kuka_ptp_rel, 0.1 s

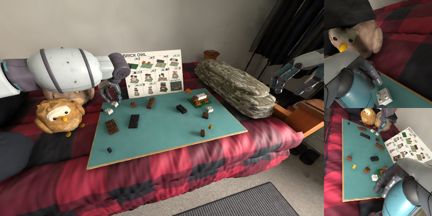R joints -9 84 66 100 119 -88 -50, 549 -579 243, -1 0 -100, 50 87 -1, 45, tips 21 25 153, 34 91 155, 9 91 155. L joints 131 36 -101 97 63 -103 125, 822 195 76, 0 0 -100, -41 -91 0, 45, tips 21 -25 153, 34 -90 155, 9 -91 154. Torso joints 272. Camera 262 -13 482, 73 -12 -68, -16 -99 0

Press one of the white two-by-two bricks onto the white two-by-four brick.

R: GRIP(45.9)
L: PTP_REL {A1 -0.41, A2 0.07, A3 -0.09, A4 -0.17, A5 -0.39, A6 0.33, A7 -0.03}
L: GRIP(45.2)
